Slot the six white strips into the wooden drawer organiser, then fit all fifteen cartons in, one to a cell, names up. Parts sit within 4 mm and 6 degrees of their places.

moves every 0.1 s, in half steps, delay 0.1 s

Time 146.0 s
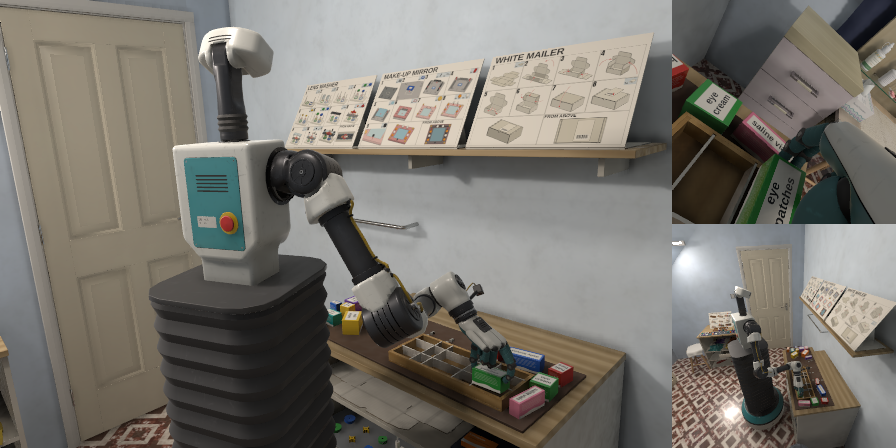C512 R586655515503600495565494425074t515499624i524588625m506589625r490543557l478542552e521596472

R499504504504500499500
R496506499507500497500
R496508497509500497500
R497510495509500497500
R498510498509500497500
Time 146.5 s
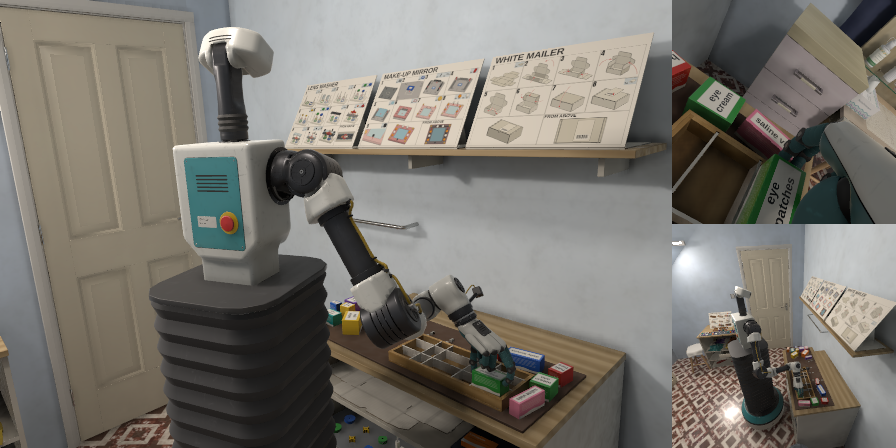C512 R585658515504600500565497424074t515499624i524588625m506589625r490543557l478542552e520596470

R496510497507500497500
R498510500
R498510500502500498500
R500510502
R498510502
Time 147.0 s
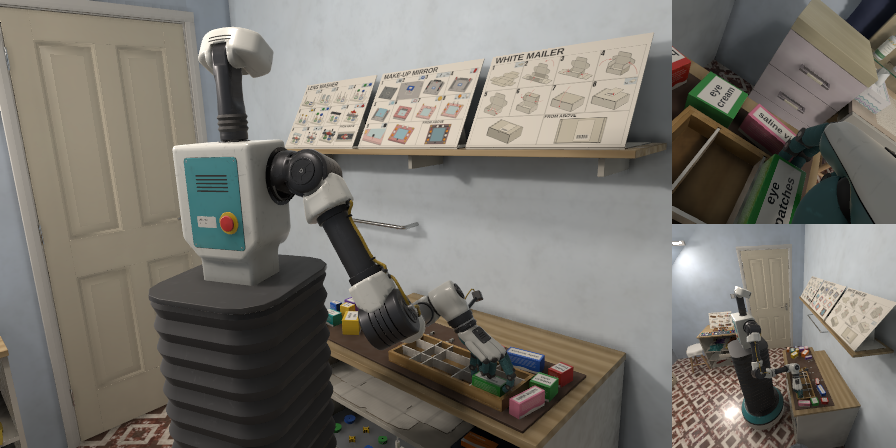C512 R585661515506600503565498424074t515499624i524588625m506589625r490543557l478542552e519596469

hold
hold
hold
Rt500506501i500498500m500497500
R500494502t500502500i500499500m500499500
Rt500499500i500501500m500501500
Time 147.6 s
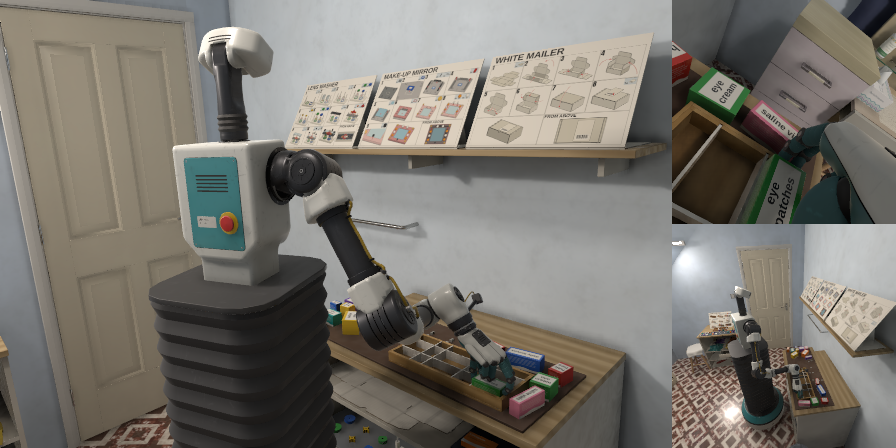C512 R585662515506600503565499424075t514499624i524589625m506589625r490543557l478542552e518596469

R500490502t500497500i500503500m500503500
R504474503500496500500t500495500i500505500m500505500
R511456506500490500500t500494500i500509500m500509500r500500503l500500502
R525458510500478502500t500499500i500507500m500507500r500500504l501498505
R538474514498468502500t501507500i500494500m500495500r500498508l501497508
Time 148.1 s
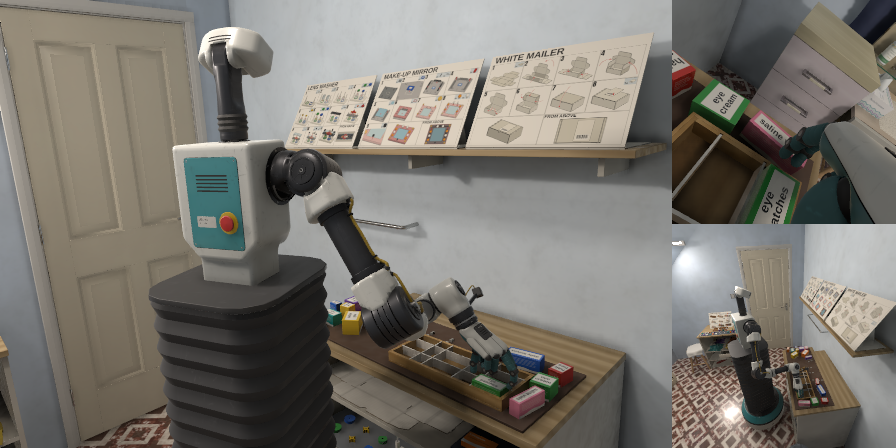C512 R588655516505600504572499430089t514493624i524598625m506598625r490542560l479540555e523592466

R546488517498460502500t501512500i500494500m500495500
R548494519498458502500t500506500i500495500m500495500
R548496519498458500500t500502500i500499500
R548496519498458500500t500506501i500496500m500496500r500500499l500501499
R548496519500458500500t500503500i500498500m500497500r500500501l500501500
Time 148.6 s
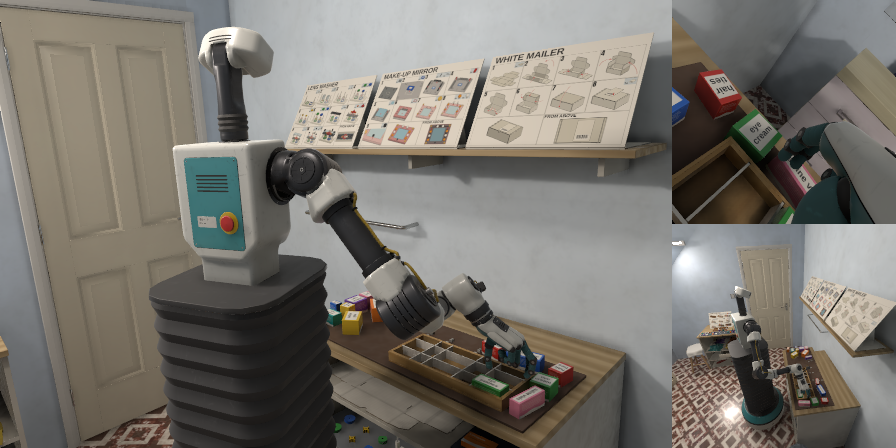C512 R599655519503600503589499455072t515503624i524590625m506591625r490541565l479539560e529587464

R548496519500458502500t500506500i500498500r500499500l500500499
R548496517498460500500t500499500r500500501l500499500
R550496518498460500500
R550496518498458500500
R550496520498458500500
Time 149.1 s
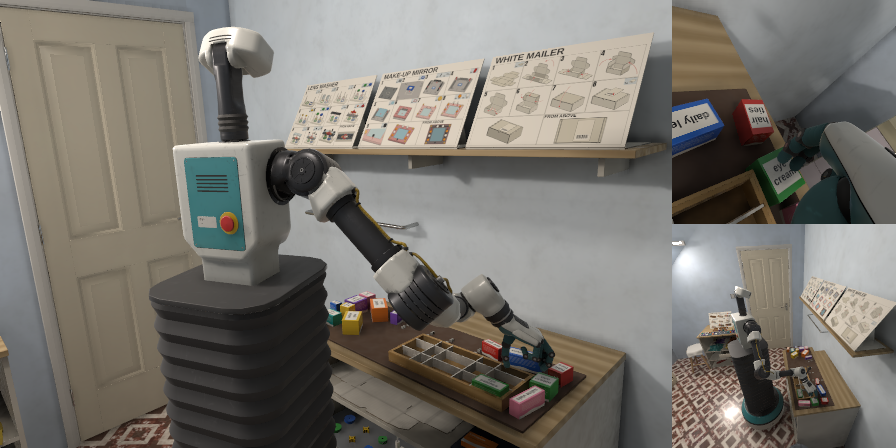C512 R611655523501600503599499488069t515505625i524588625m506589625r490540566l479538559e535583465

R548498519498458500500l500501500
R548496519498458500500
R548496517498458500500i500501500
R548496517498460500500
R546496517498460500500
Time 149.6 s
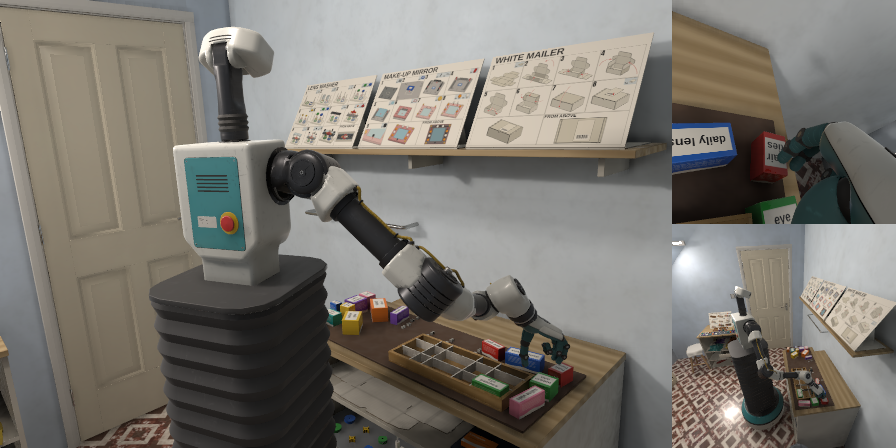C512 R623655527500600501598500522069t515505625i524589625m506589625r490540566l478539559e540581470

R546496519498458500500
R546498517498460498500
R542502517498462498500
R534512513498470498500
R525516510500476500500
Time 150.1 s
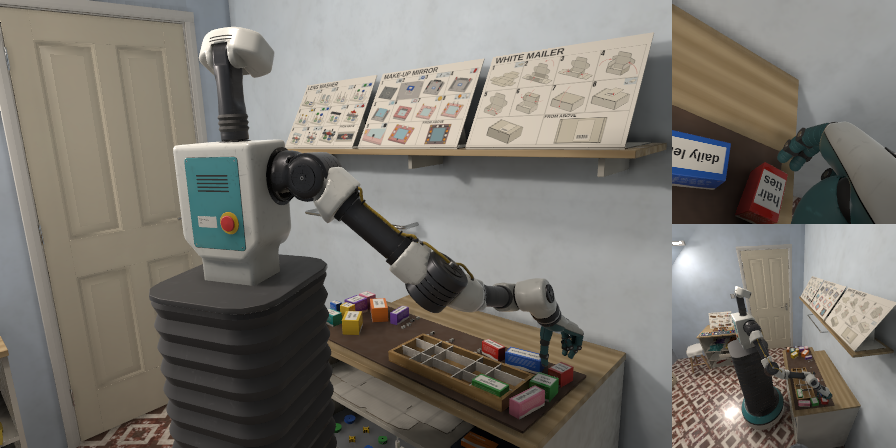C512 R633656531500600500586500550069t515505625i524589625m506589625r490540566l478539559e545581481

R511514506500486500500
R502504502
hold
hold
hold
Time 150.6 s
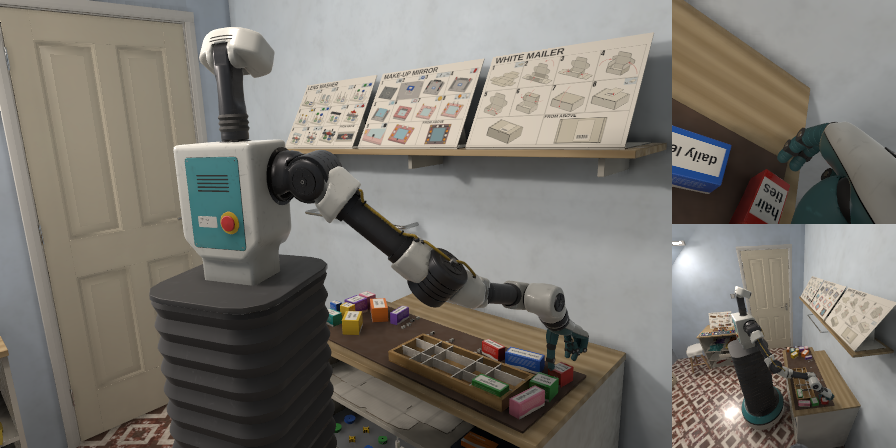C512 R635658531500600500583500556069t515505625i524589625m506589625r490540566l478539559e546582487

hold
hold
R494494499
hold
hold
hold
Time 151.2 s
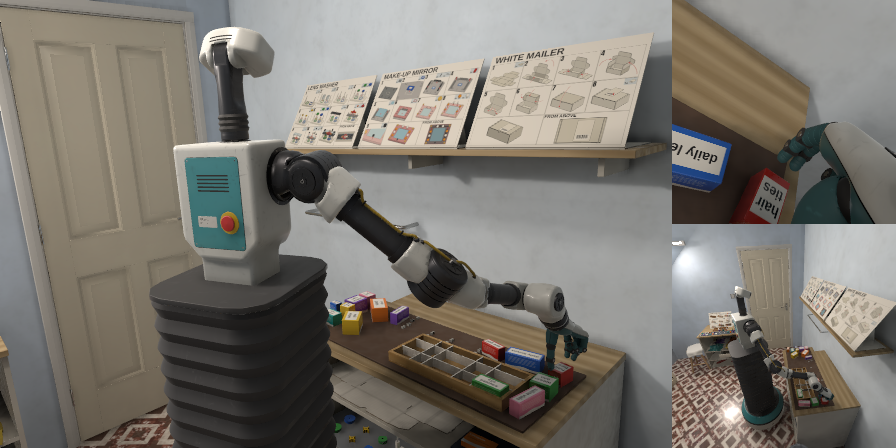C512 R635658531500600500583500556069t515505625i524589625m506589625r490540566l478539559e546582486

hold
R496508501
R496522501
R496530501
R498526500t500504500i500495500m500495500
R498516500
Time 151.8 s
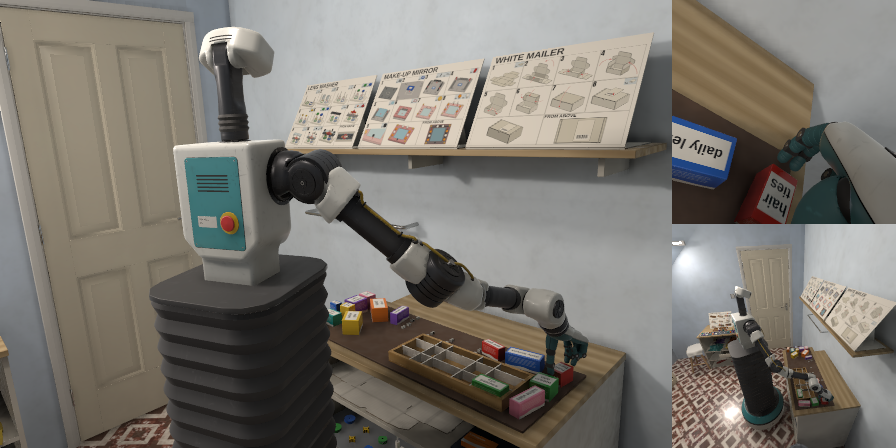C512 R635664531500600500583500556065t515506625i524587625m506587625r490540566l478539559e546583491

R496506499t500504500i500495500m500495500
Rt500504500i500495500m500495500
Rt500504500i500495500m500495500
Rt500504500i500495500m500495500
Rt500504500i500495500m500495500
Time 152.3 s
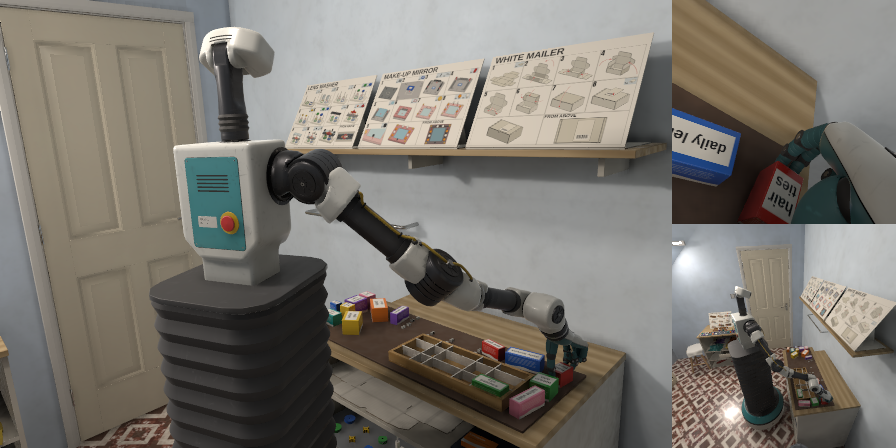C512 R635665531500600500583500556054t515511625i524580625m506580625r490540566l478539559e546584492

Rt500501500i500499500m500499500
R496490501t500506500i500499500m500499500r500500498l501500499
R496466501t500508499i500498499m500498499r500500497l501500497
R491440503500500498500m500497499
R466428513498500498500i500496500m500496499r500500497
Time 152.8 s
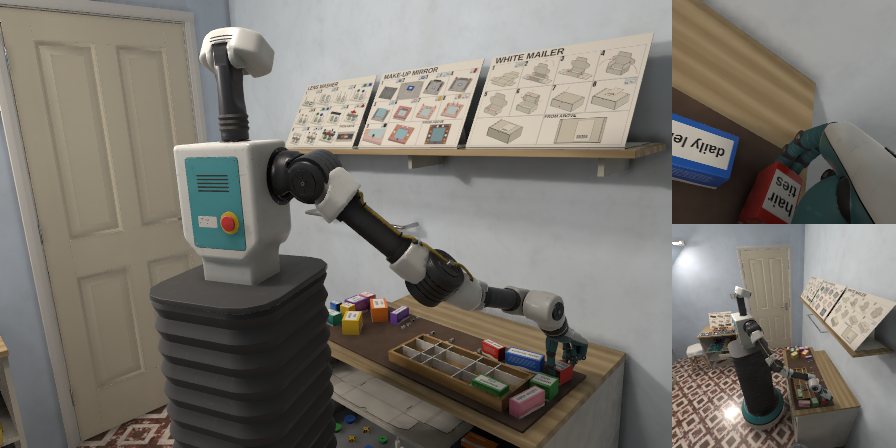C512 R635658531500600500583500556052t515512624i524580625m506580625r490540563l479539557e546583487

R435432527498498498500m500495499r500500497l500500498
R405452540498496498500l500500498
R392470546499494496500i499496500r500500497l500500498
R383488551499494496500
R381494553499494496500t501507500m500497500r500501498l500501498
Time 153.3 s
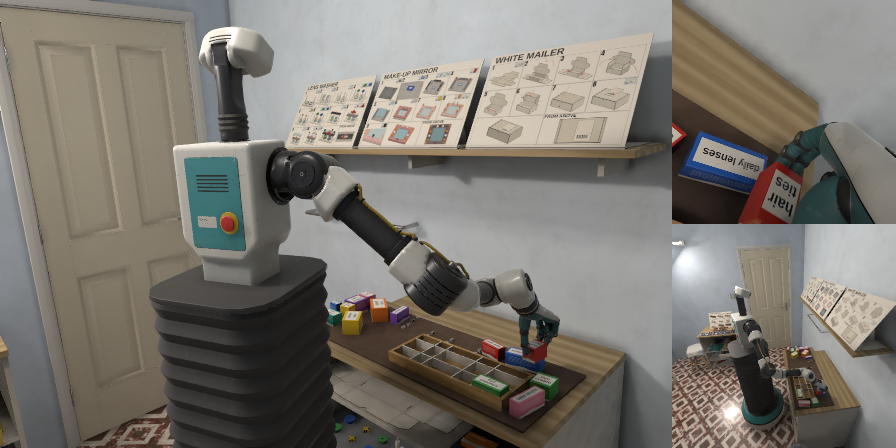C512 R615650540504600498581498558052t515511624i524579626m506579625r490540560l479539554e541580469

R383498551498494498500
R383498551498494498500
R383498551498494498500r499501499l500501499
R383498551499494496500
R383500551499494496500
